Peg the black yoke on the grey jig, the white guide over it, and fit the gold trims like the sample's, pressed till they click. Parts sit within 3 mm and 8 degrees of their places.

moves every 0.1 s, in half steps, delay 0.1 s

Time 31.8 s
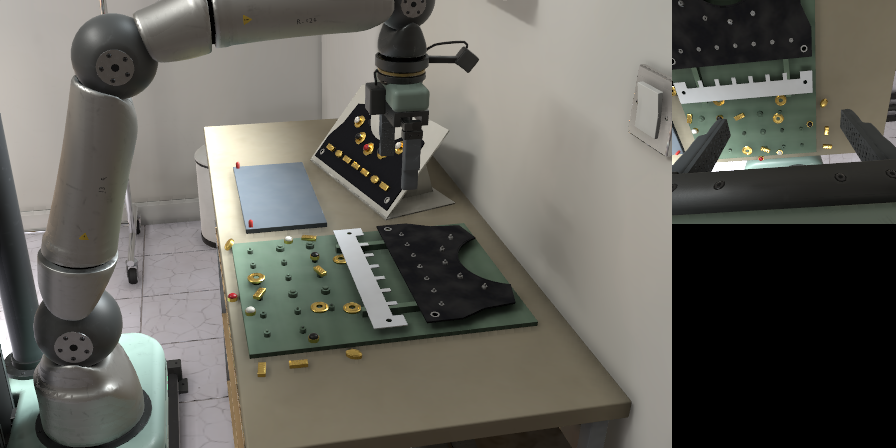C527 R522607509500600500520500402110e435561488

hold
R507512510500490500500
R516534526500474500500
R526554541500452500500
R532564549500432500500
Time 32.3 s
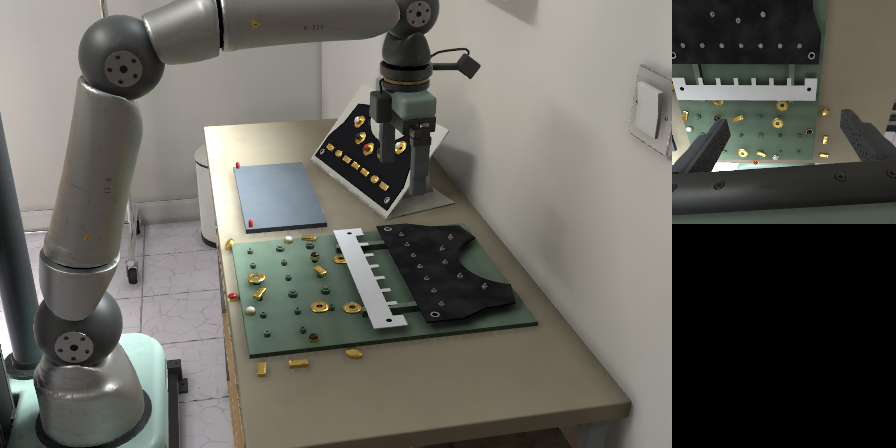C527 R525614514500600500539500408110e439563489

R534566552500420500500
R530562550500416500500
R529560546500416500500
R528562544502416499500
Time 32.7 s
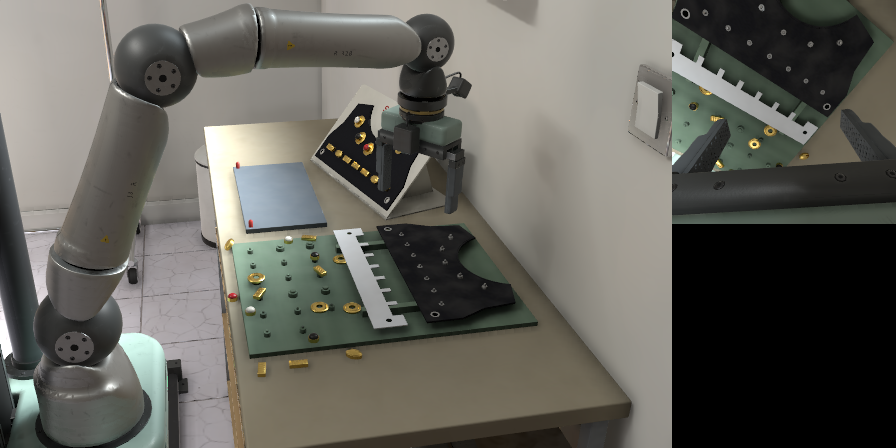C527 R532628525499600500586500448110e449566492

R528568544502416499500
R528574544499418498500
R525574539500430500500
R517564527502448499500
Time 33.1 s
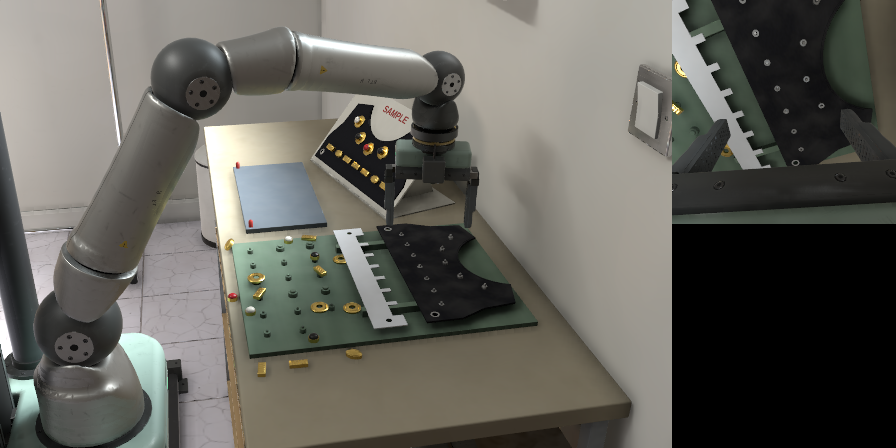C527 R538644535499600500600501506110e459571494

R510542515502470499500
R503516505
hold
hold
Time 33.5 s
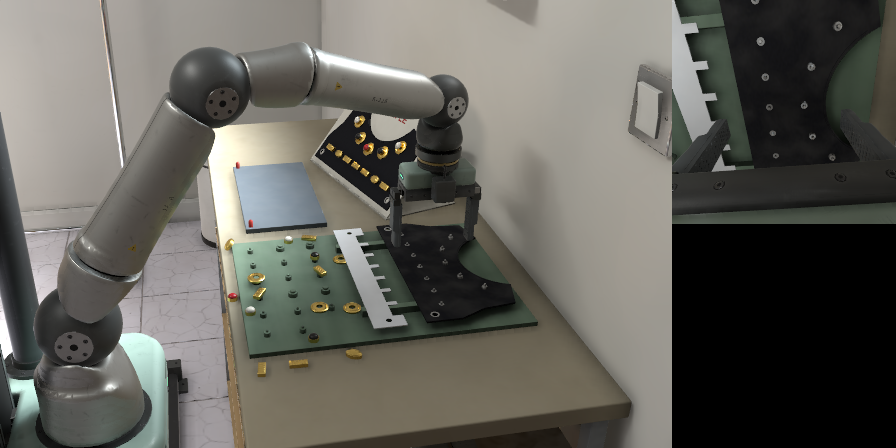C527 R539649537500600500598500520110e462573495

R500506500
R500532500
R500556500
R500556500
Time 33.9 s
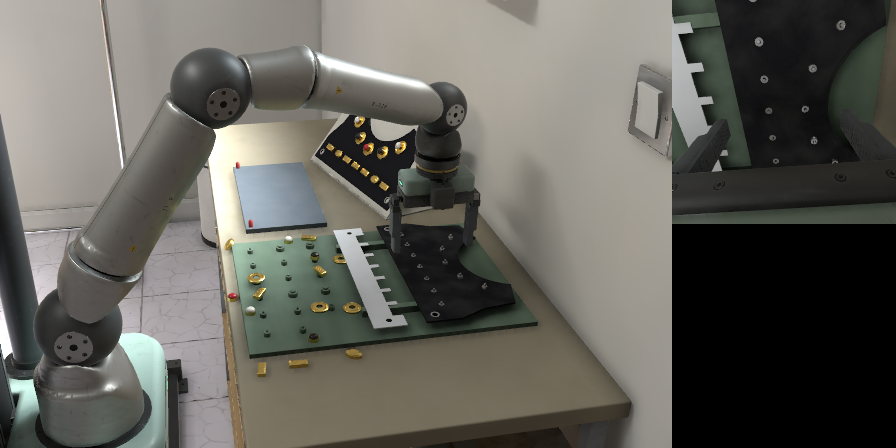C527 R539656537500600500598500519110e463574495

R498542501
R498522501
hold
hold
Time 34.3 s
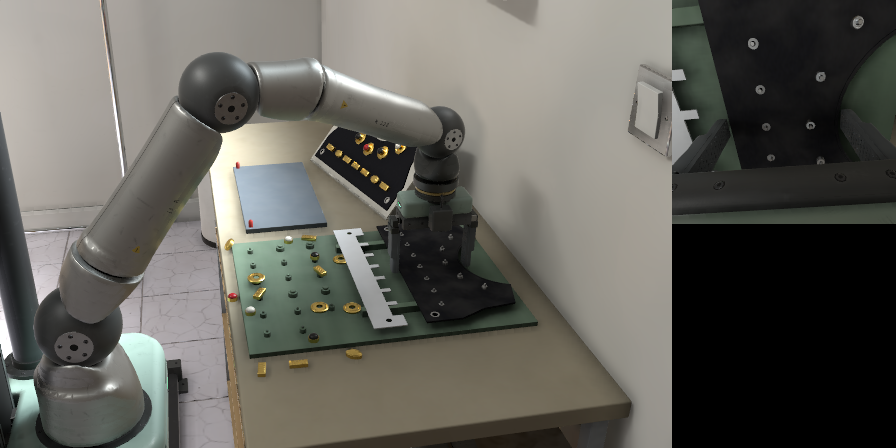C527 R539662537500600500598500519110e464575495

R502500499500500500491
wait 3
R500500500500500500495
hold
hold
R500476500
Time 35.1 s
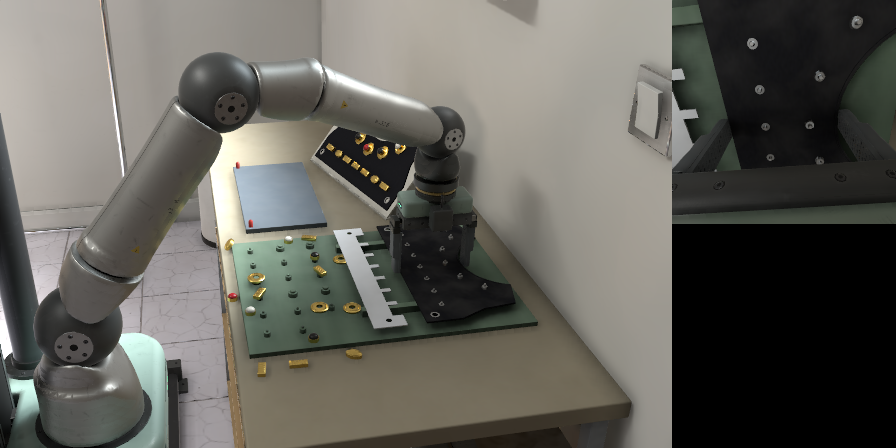C527 R539662537500600500598500519105e464575495

R496452502
R482432516
R466426534
R447438550
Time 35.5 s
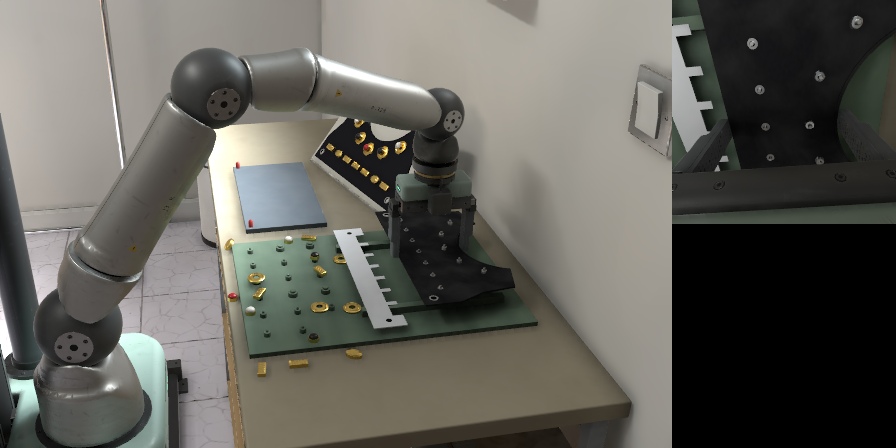C527 R538653538500600501598500519105e461573495

R436458563
R430472568
R426480570
R424488571
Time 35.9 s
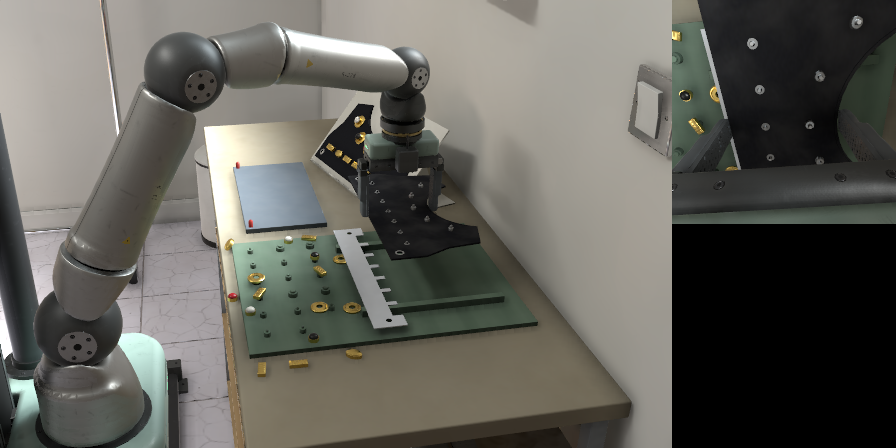C527 R523641553500600500598500519105e451568499

R427490572
R427492572
R428492569
R438494559
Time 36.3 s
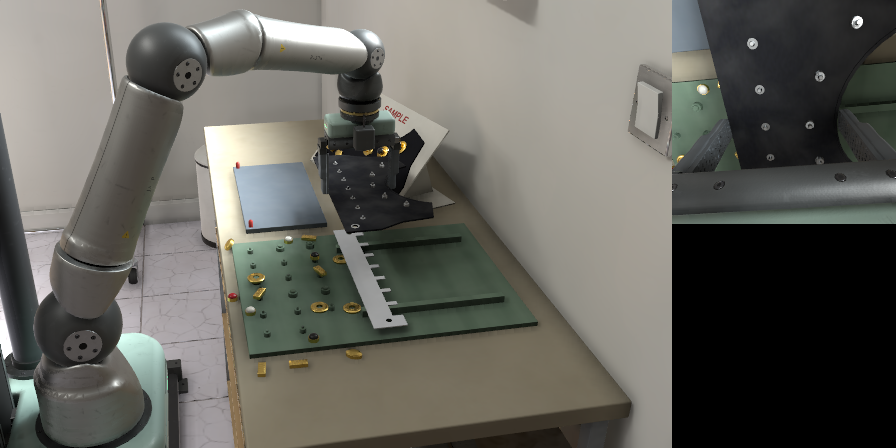C527 R508640567500600500598500519105e447567502

R453494545
R475496525
hold
hold
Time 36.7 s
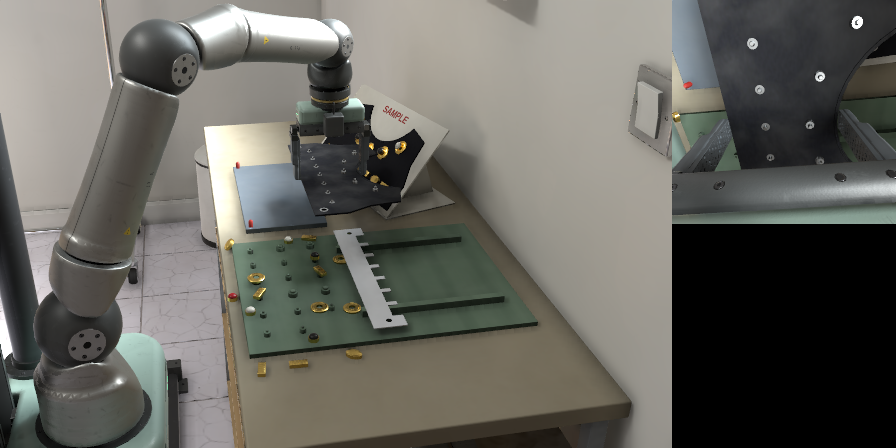C527 R498638577500600500598500519105e444567505

hold
R481504519
R460506541
R448506556
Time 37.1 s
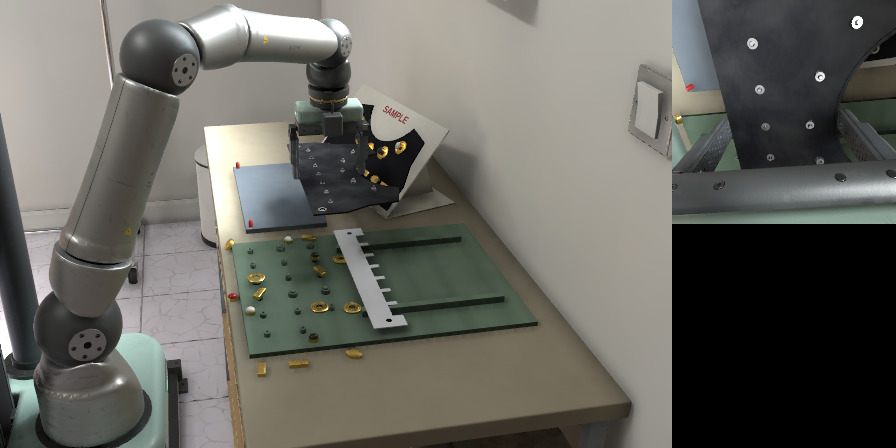C527 R495639580500600500598500519105e444567507

R444506561
R439508564
R439508564
R440510563
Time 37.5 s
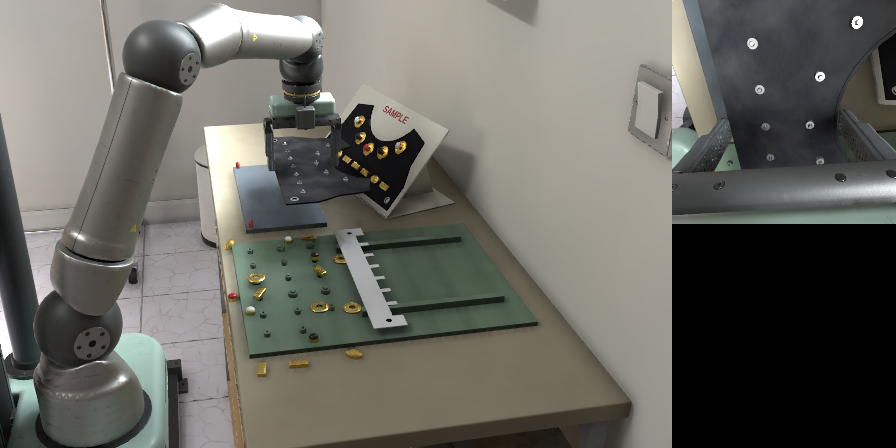C527 R482640594500600500598500519105e444569514

R439514561
R443526559
R449540554
R461556543
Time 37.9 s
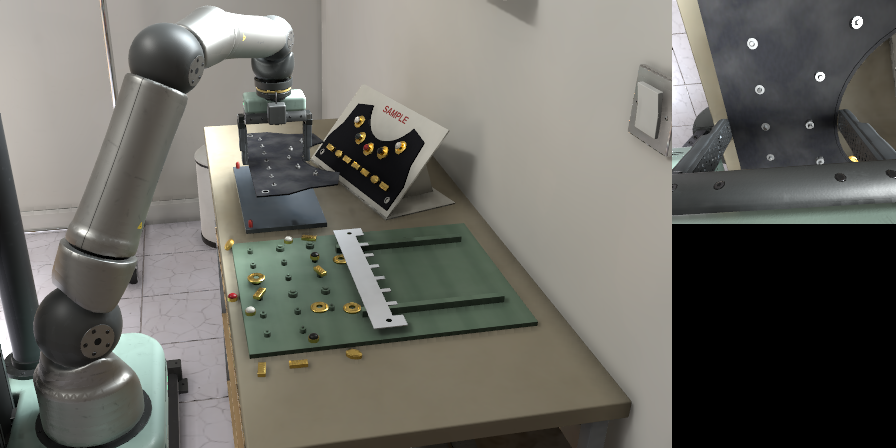C527 R469645607500600500598500519105e444573522

R472566528
R487556514
R496538505
R500526500
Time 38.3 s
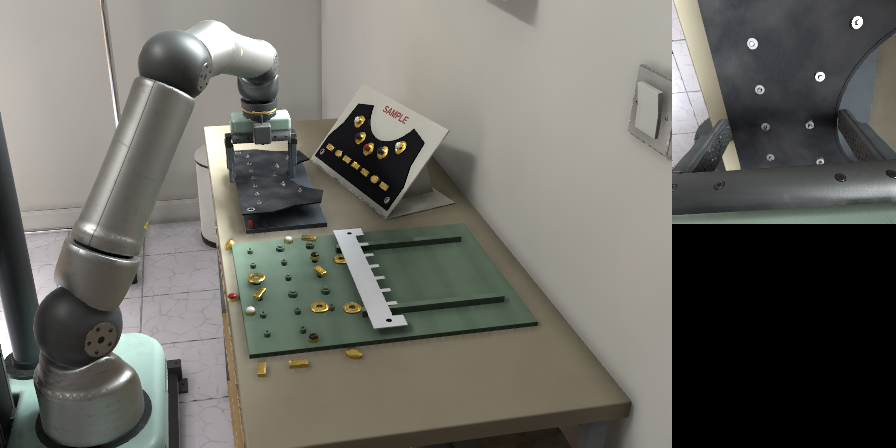C527 R464658612500600500598500519105e445576527

R500522500
R499520498
R502518499
R502510499
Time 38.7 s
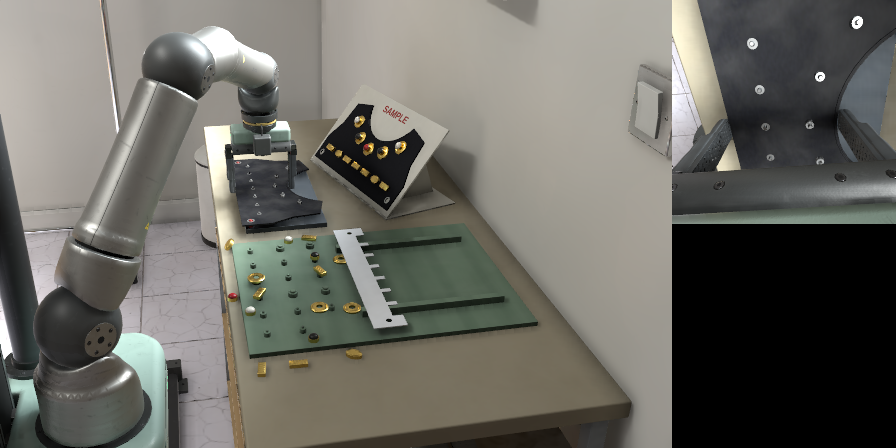C527 R464663612500600500598500519105e446577528

hold
hold
R501500502500500500510
hold
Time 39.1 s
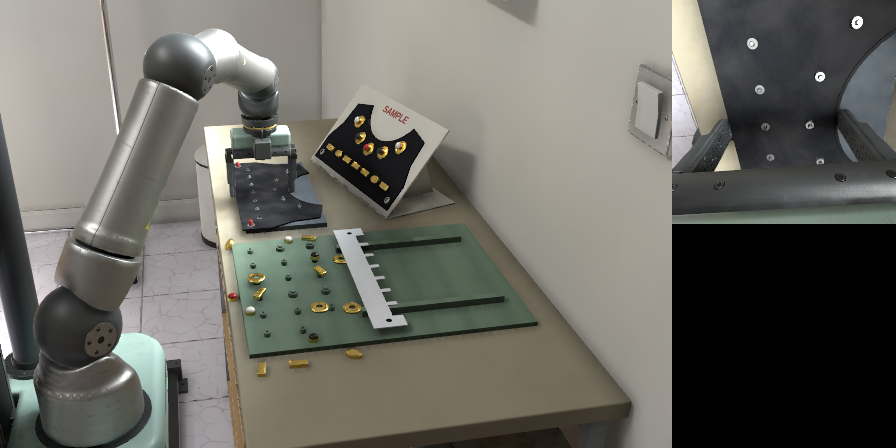C527 R464663612499600500598500519110e446577528

hold
hold
R500496500
R501474497
R503446494500500500460
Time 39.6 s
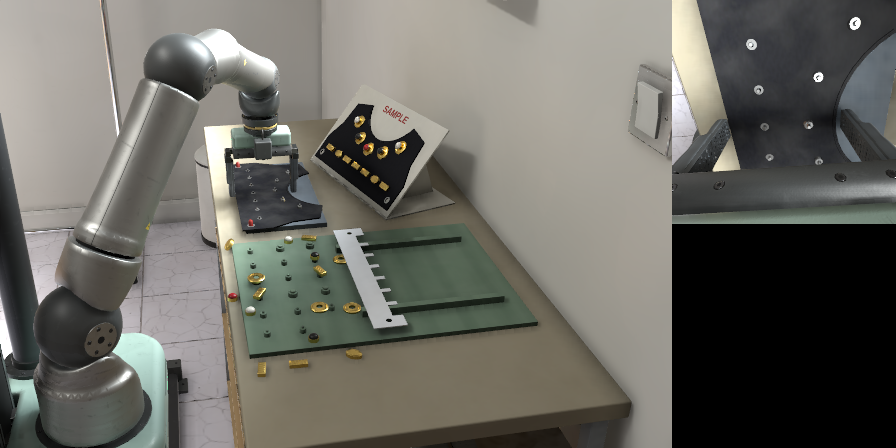C527 R464662612499600500598500519110e445576527

R517426476500500500460
R532424449500500500460
R549442425
R557468411
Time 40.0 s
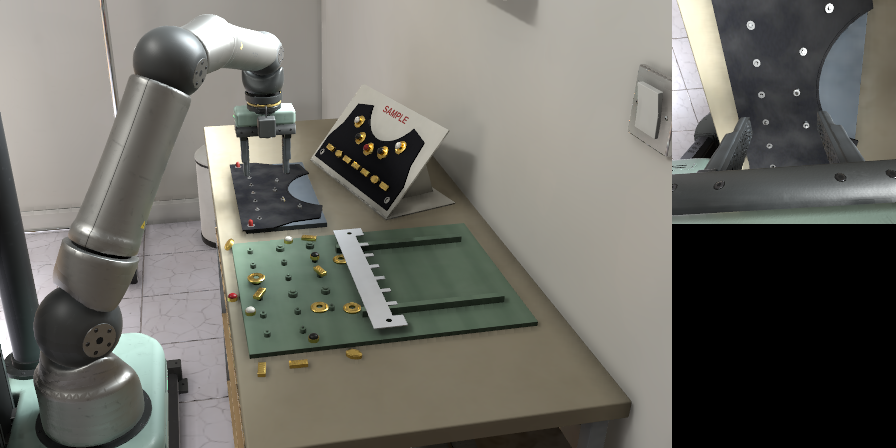C527 R468649606500600501598500519064e443572521

R561486405
R562494402
R562498402
R562500402
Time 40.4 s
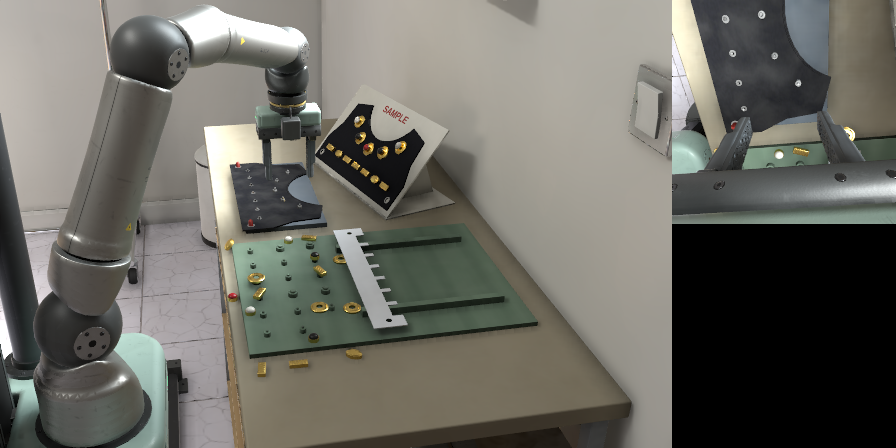C527 R481644586500600501598500519064e440566507

R563500401
R563502401497500499500
R562502402
R562502402
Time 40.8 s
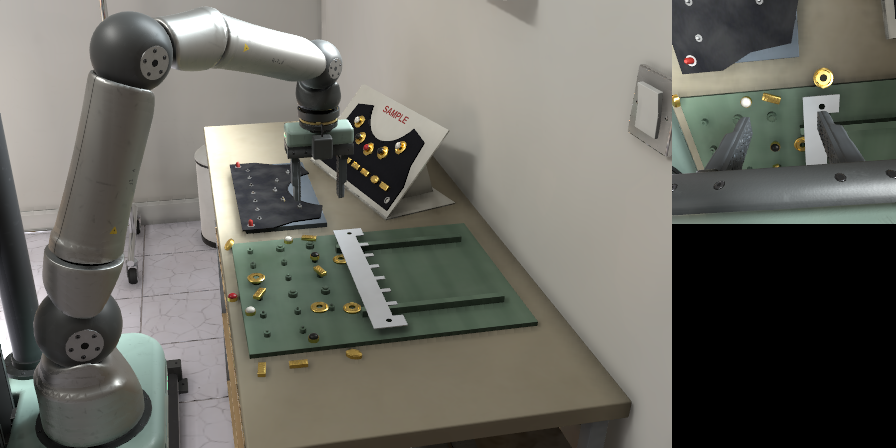C527 R497644561500600500598500519064e437563497

R560506403
R558512409
R546520428
R531524452
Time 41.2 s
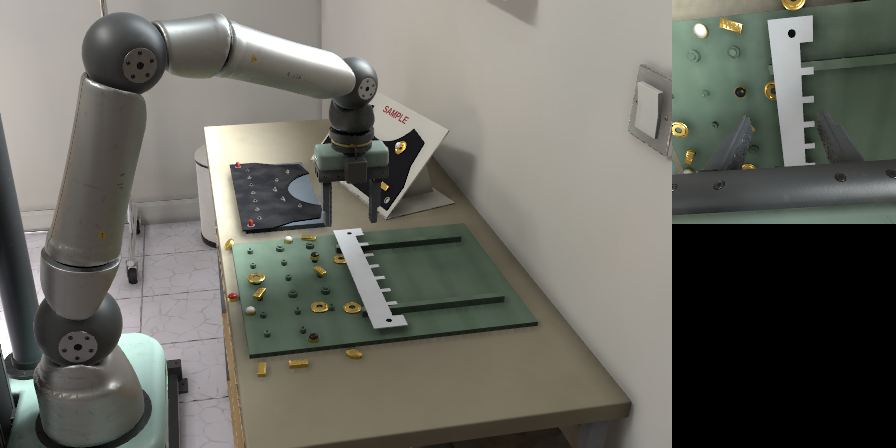C527 R508646543500600500598500519064e437562493

R515516476
hold
hold
hold
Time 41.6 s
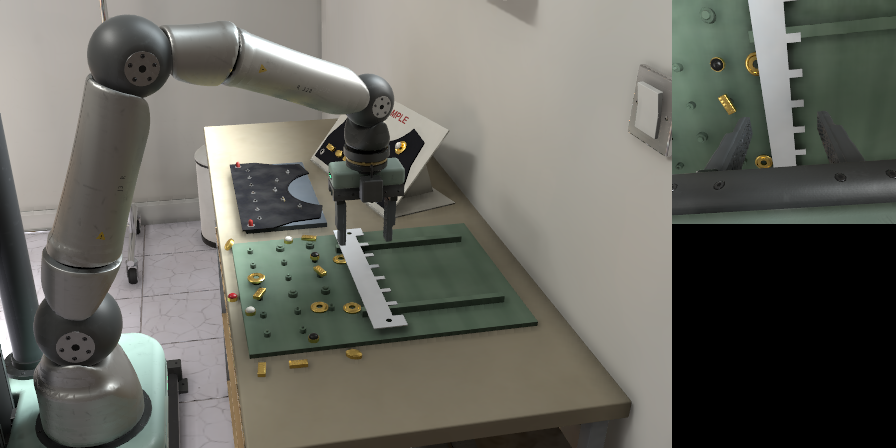C527 R512649536500600500598500519064e439563492

R500520500
R500540500
R501548502
R500544500
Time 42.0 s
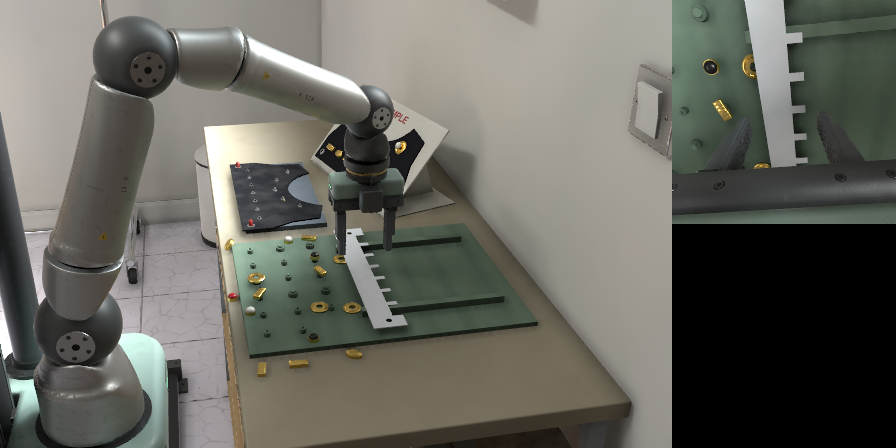C527 R512656536500600500598500519064e441563492

R500536500
R500524500
R500510500
R500502500
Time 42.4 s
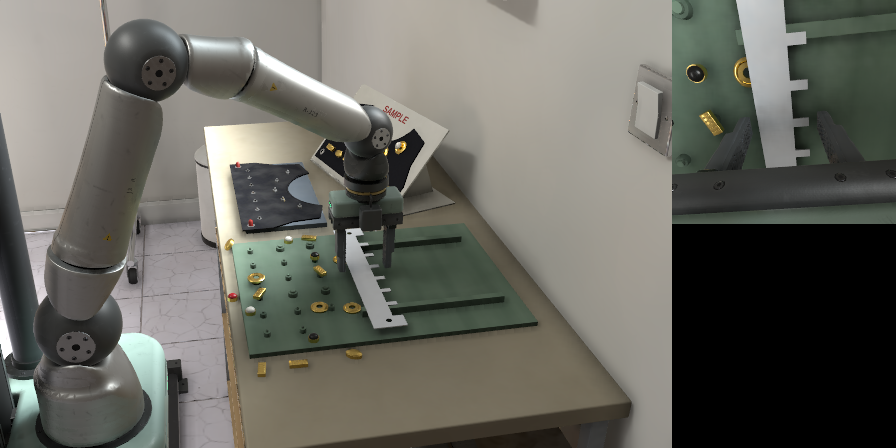C527 R512662536500600500598500519064e443564493

hold
R500500500500500500482
hold
hold
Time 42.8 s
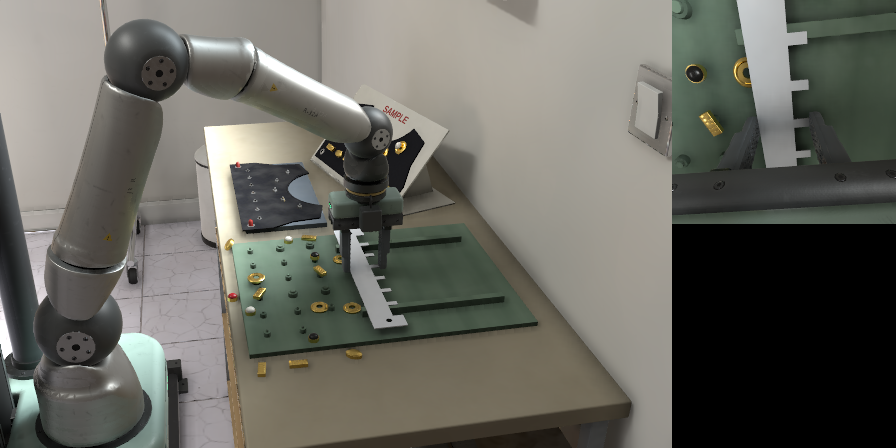C527 R512662536500600500598500519049e443564493

hold
R500500500500500500496
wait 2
R498476501
R495454507
R476454535
R453466565
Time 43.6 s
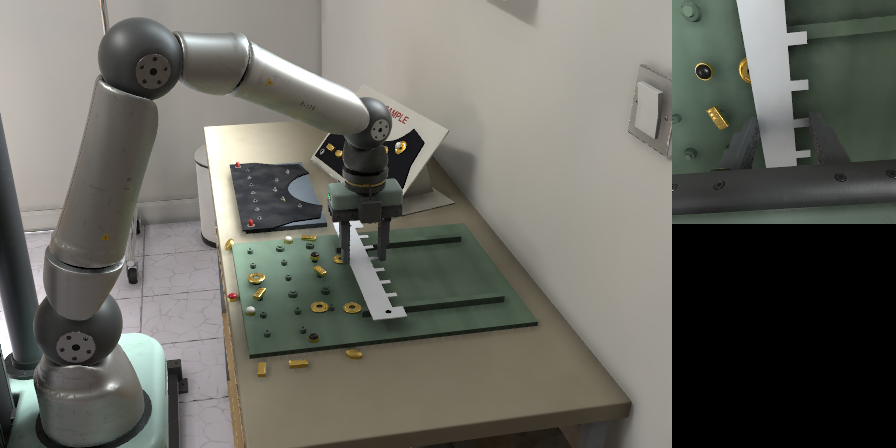C527 R512657537500600500598500519049e441563493

R440478579
R439490582
R438498584502500499500
R436500585
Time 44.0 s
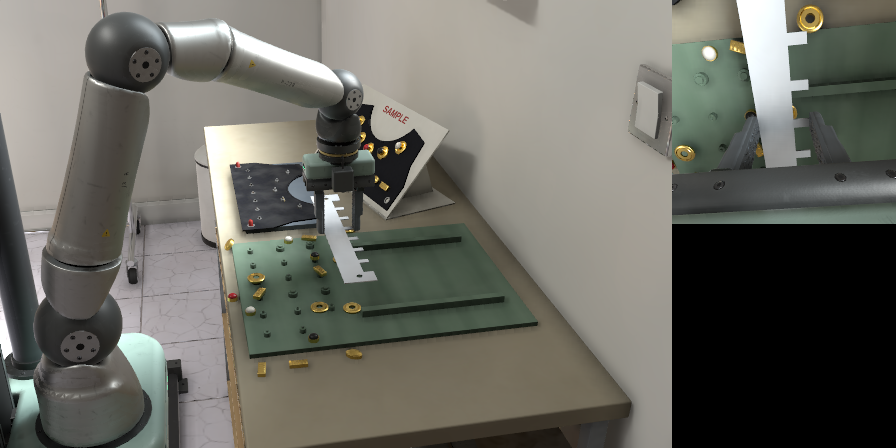C527 R500652553500600499598500519049e437563496

R436500585
R438500584
R437500583
R438500584500500500500
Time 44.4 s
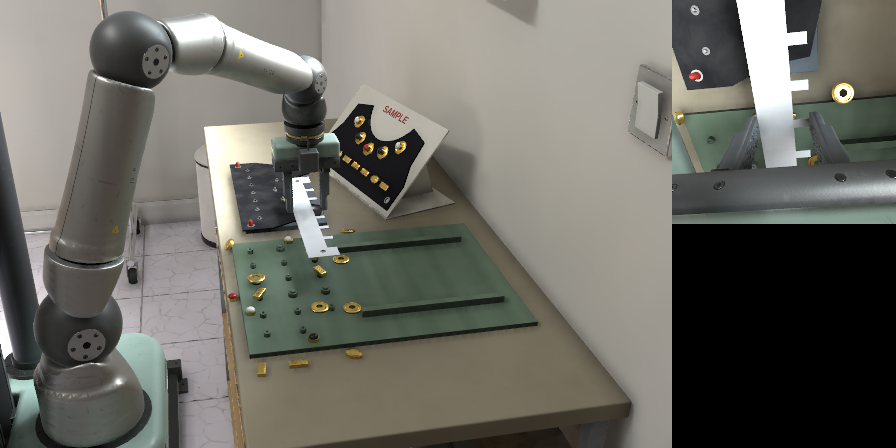C527 R486651572501600500598499519049e437564501

R438500584
R438502584
R436502585
R438502584501500497500
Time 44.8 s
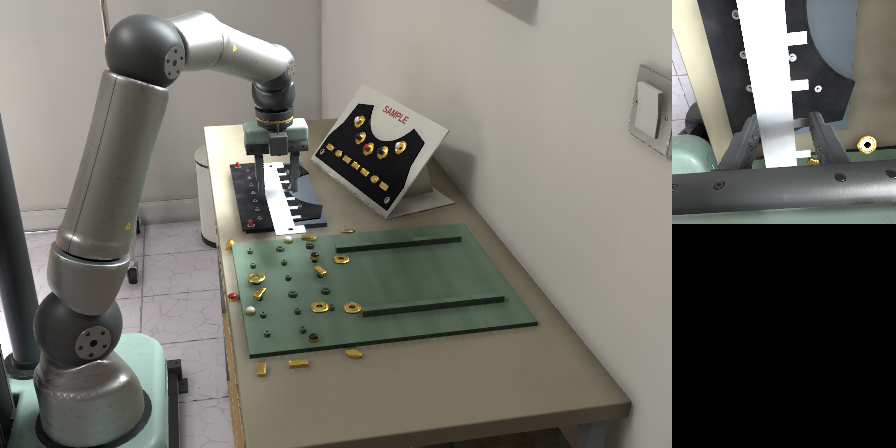C527 R472652590501600500598499519049e439567510

R437506583
R441512581
R453520565
R467524544
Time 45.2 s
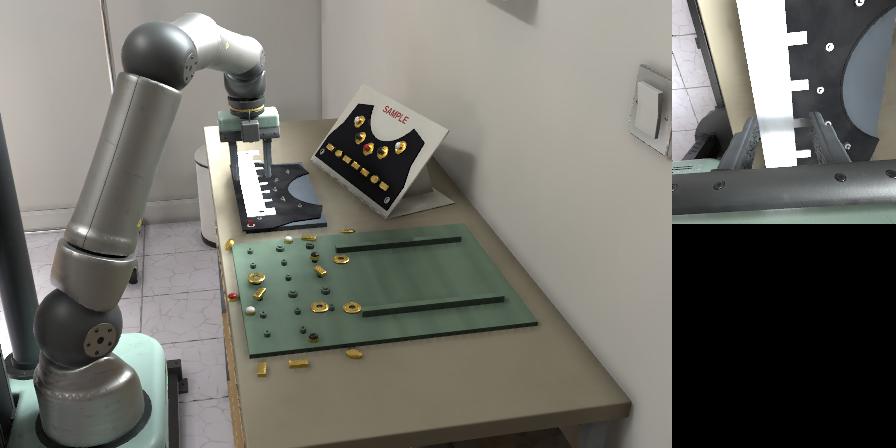C527 R457654611502600500598498519049e441573526

R483518523
hold
hold
hold
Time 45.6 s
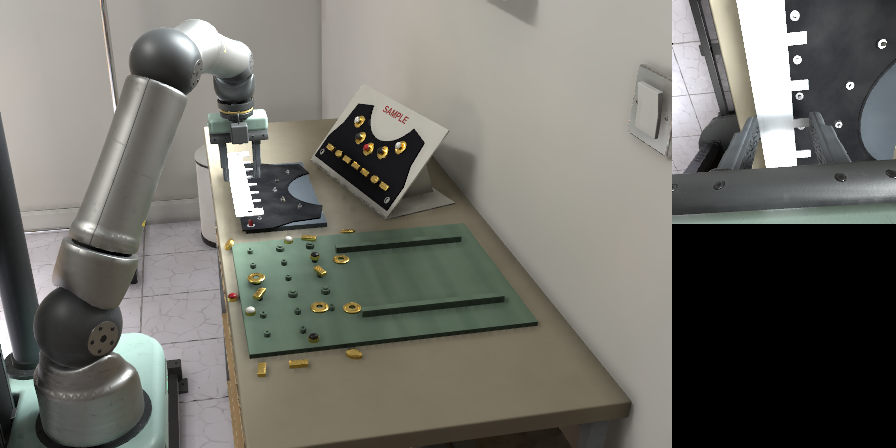C527 R454657615502600500598498519049e441575528

R500508500
R500516500
R500518500
R500518500
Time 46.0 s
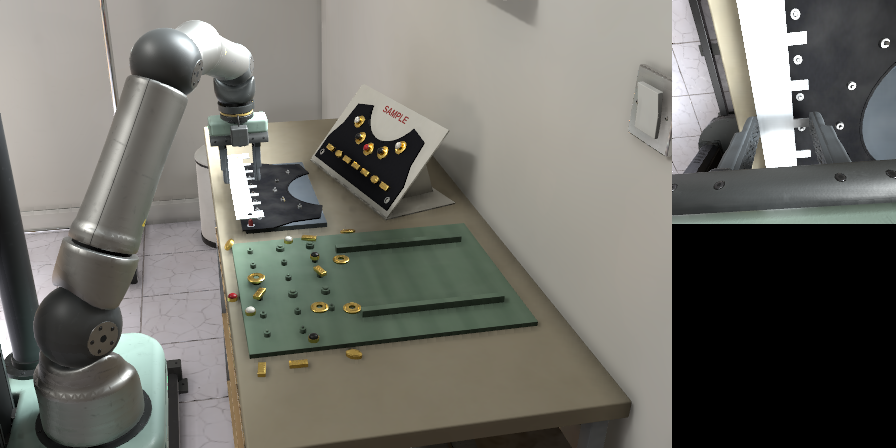C527 R454659615502600500598498519049e441575529

R502518499499500498500
R502518499
hold
hold
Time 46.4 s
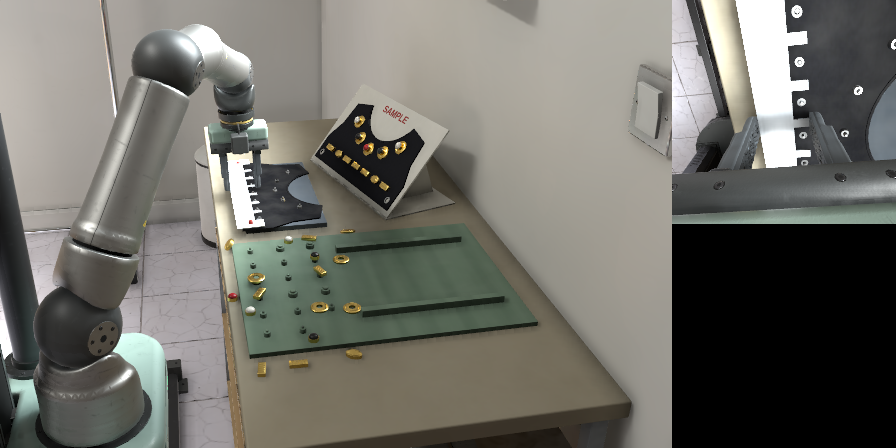C527 R454663615503600500598497519049e442576530

R500500500
hold
R500500500500500500510
R500500500500500500509
hold
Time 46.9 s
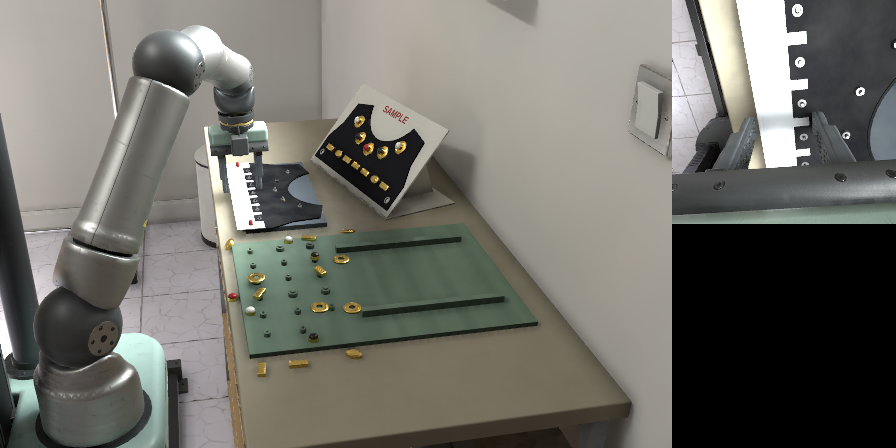C527 R454663615503600500598497519058e442576530

hold
R502496499
R504474498
R510452493500500500478
R535446473
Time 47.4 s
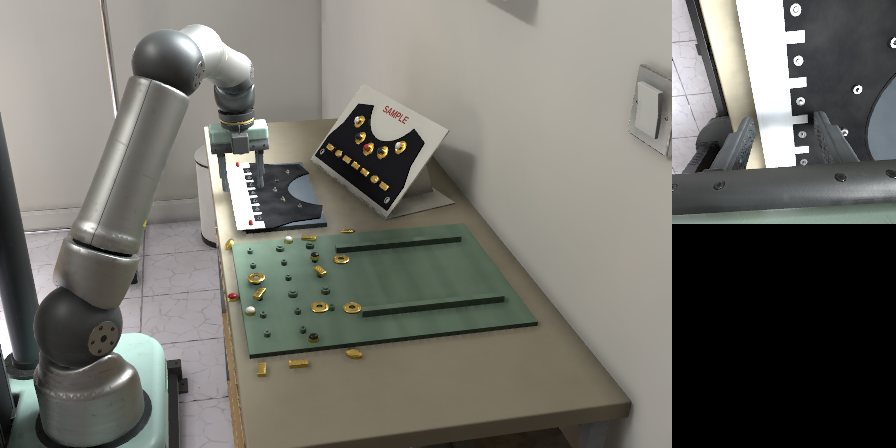C527 R454660615503600499598497519058e441576529

R564452453501500502500
R581468439
R588484436
R589496433
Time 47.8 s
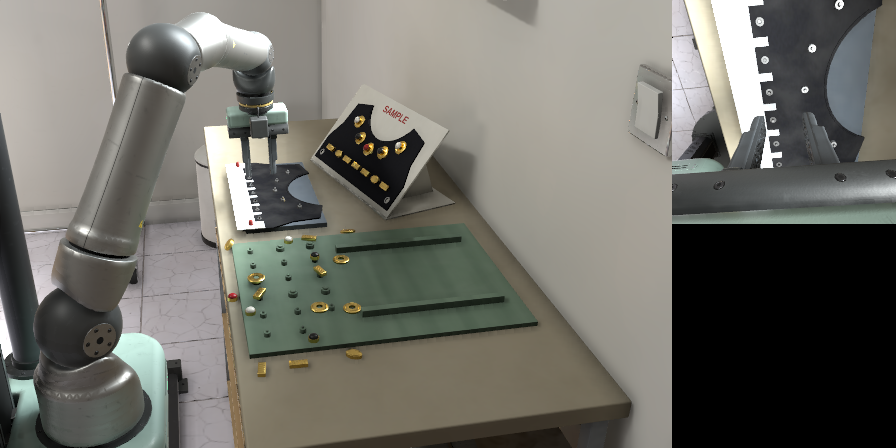C527 R466650606502600500598498519036e442571520

R589500433499500503500
R589502433
R589502433
R587506434500500500500
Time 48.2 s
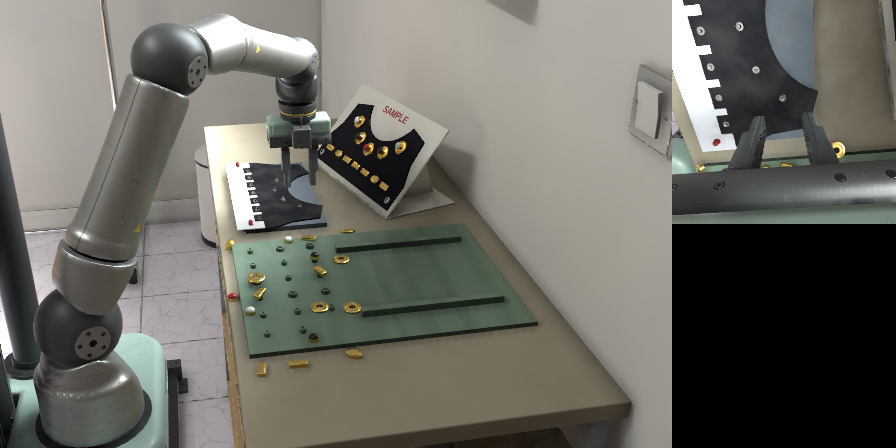C527 R486650591501600500598499519036e446570512

R585514438
R567522451
R542524469500500500500
R519516485
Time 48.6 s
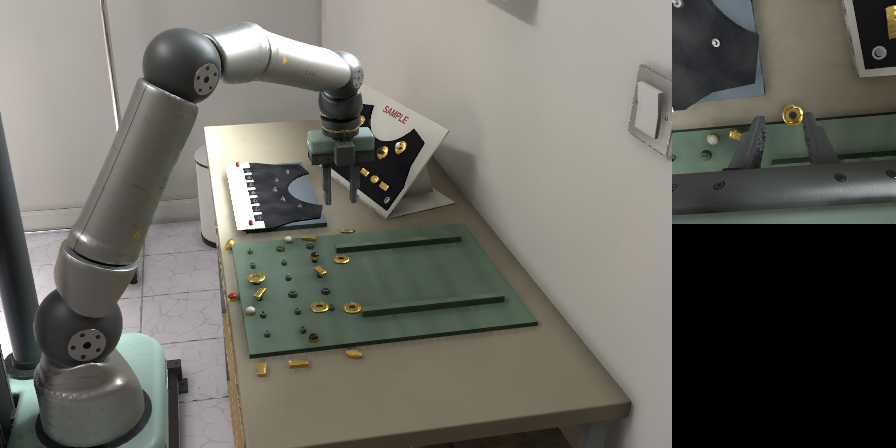C527 R504653577500600500598500519036e451570508

hold
hold
hold
R498528501
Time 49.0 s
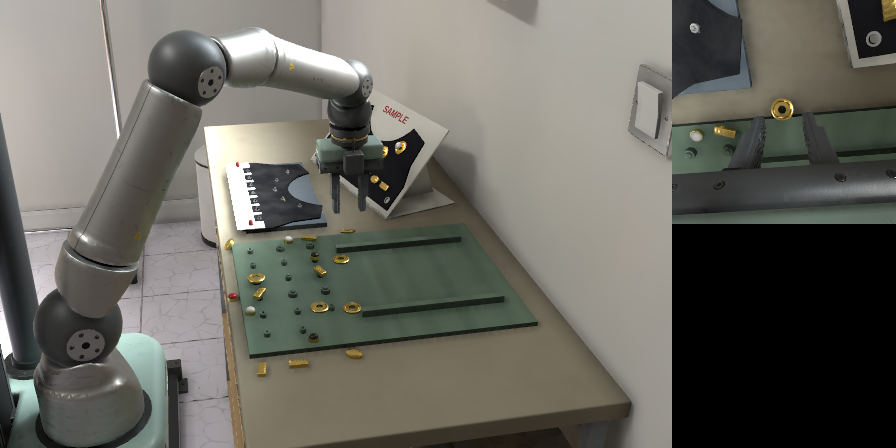C527 R506655576500600500598500519036e452571507

R496556500
R498556501
R498536501500498500500
R500518500
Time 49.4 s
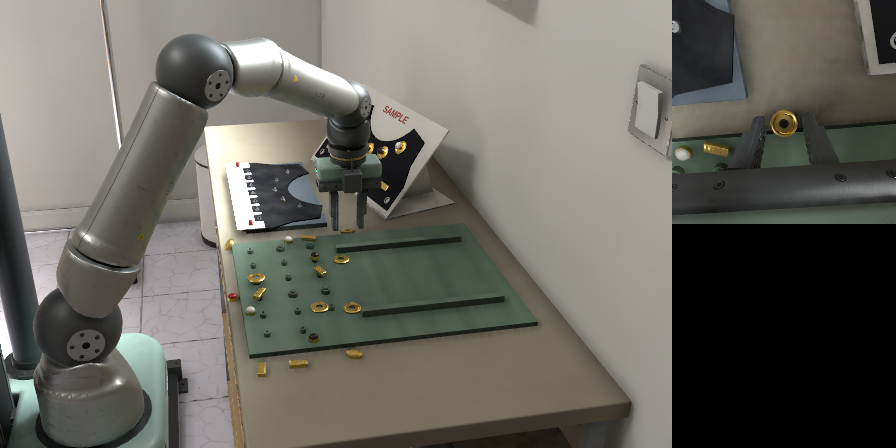C527 R506665576500600500598500520036e455573509

R500506500
hold
R500500500500502500464
hold
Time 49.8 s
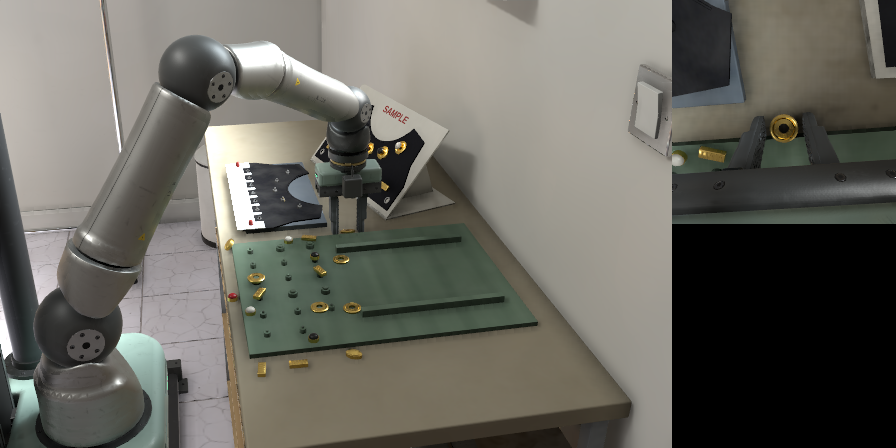C527 R506666576500600500598500520035e455573509

hold
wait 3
R500472500
R502450495
R507462467
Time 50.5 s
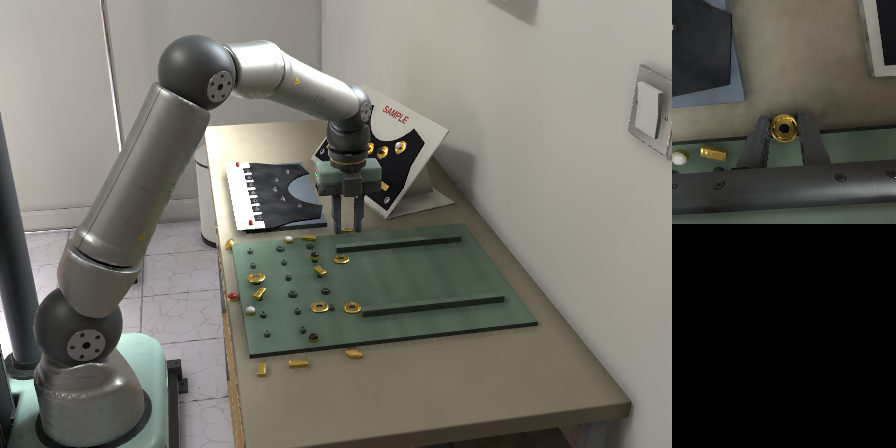C527 R506662576500600500598500519026e454572508

R514490445
R510514459
R503528485
R501526497
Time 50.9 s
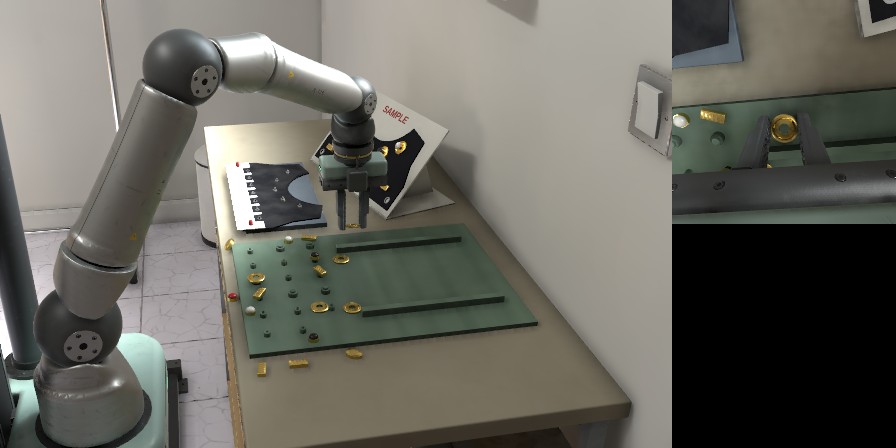C527 R508660568500600500598500519026e452570504

R500514500
hold
hold
hold
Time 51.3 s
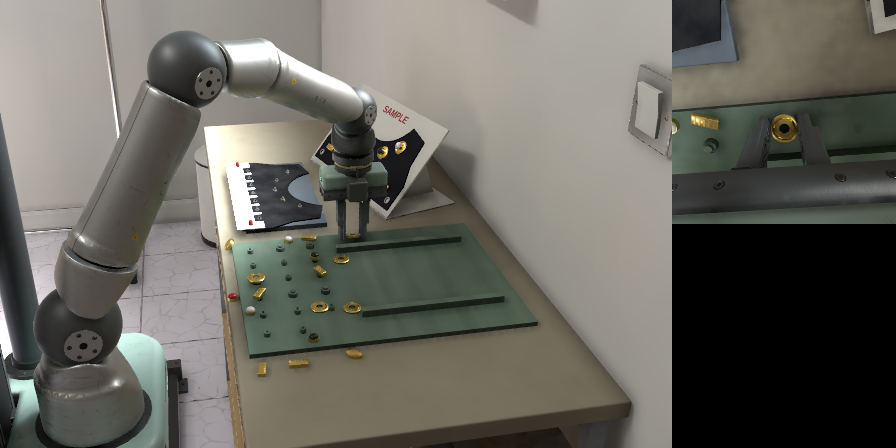C527 R508664567500600500598500519026e453570504

R500500500500500500510
R500500500500500500508
hold
hold
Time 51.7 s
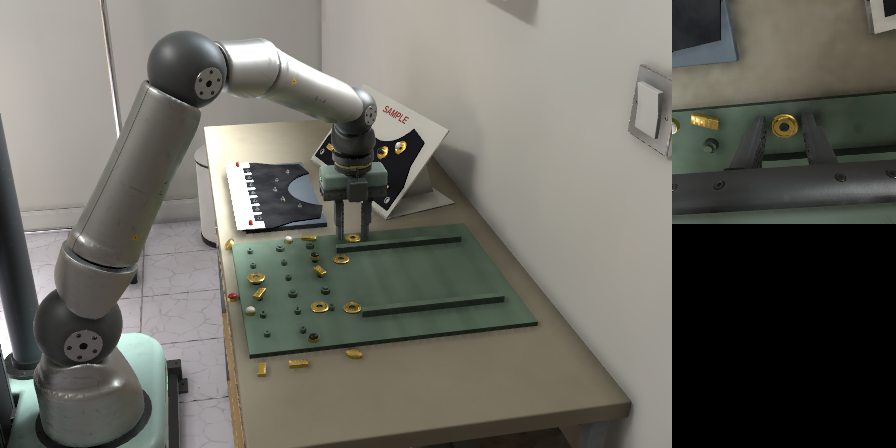C527 R508664567500600500598500519034e453570504

R500492500
R500478500
R499470498
R500470496
R502480495
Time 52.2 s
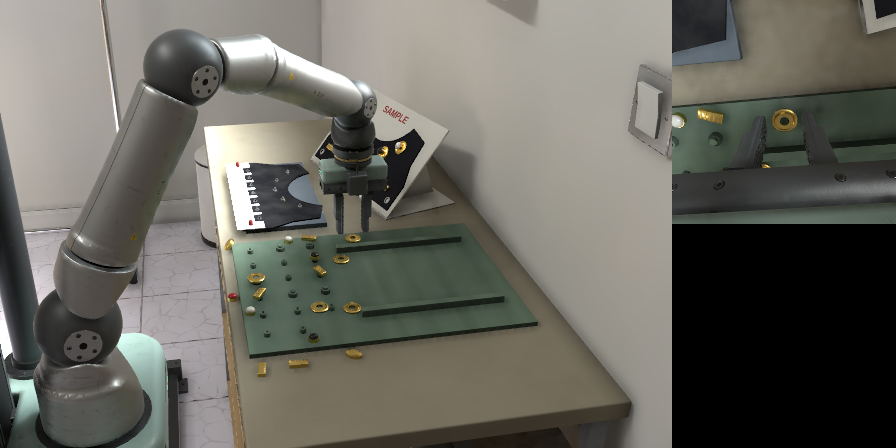C527 R508660567500600500598500519034e452569504

R501492497
hold
hold
hold
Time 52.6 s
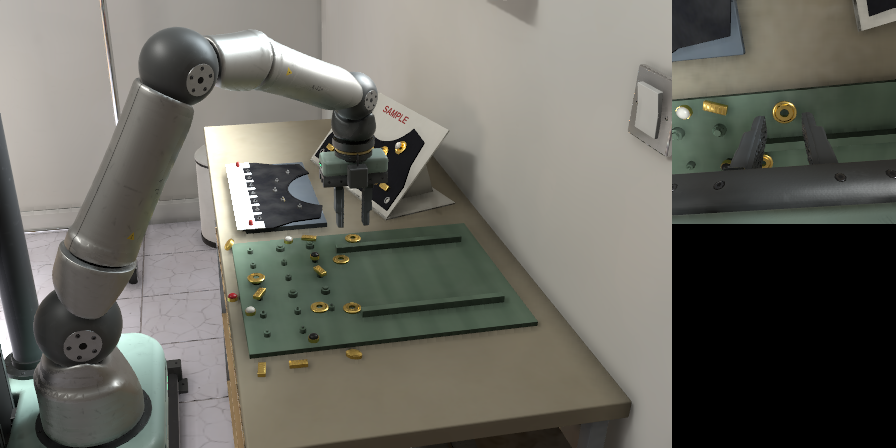C527 R508657566500600500598500519034e451569503

R502518499
R502534499
R500534500
R500524500
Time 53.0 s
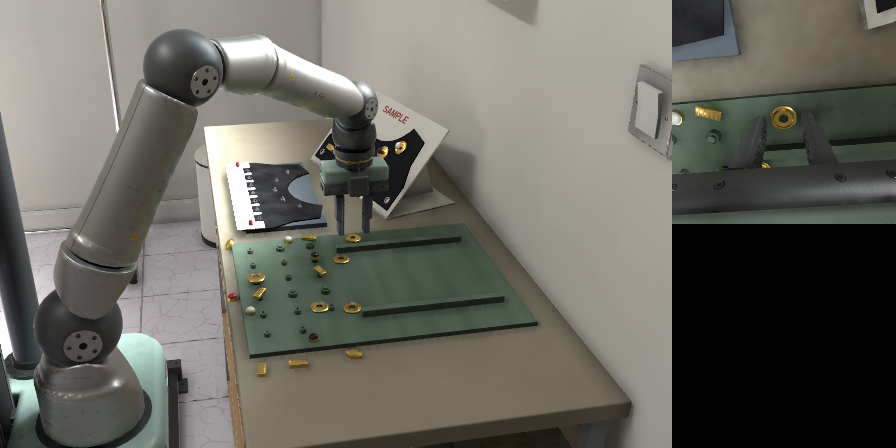C527 R508663566500600500598500519034e452570504

R500512500
hold
hold
R499500498500500500466
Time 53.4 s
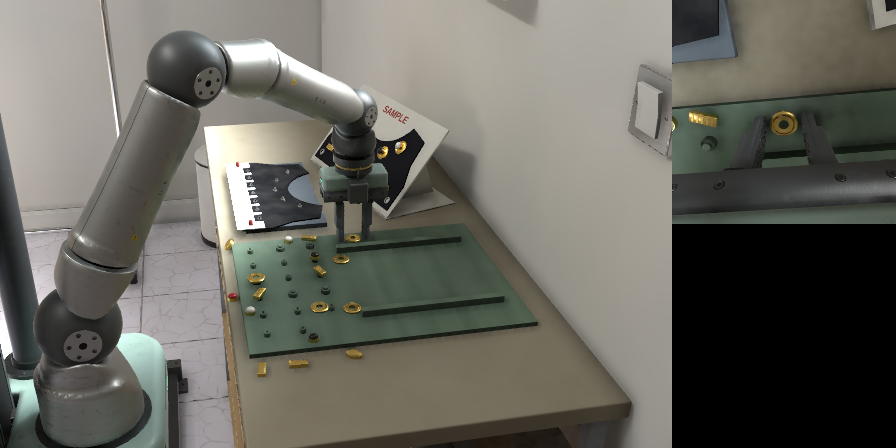C527 R508664566500600500598500519034e453570504

hold
R500500500
hold
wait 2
R498472505
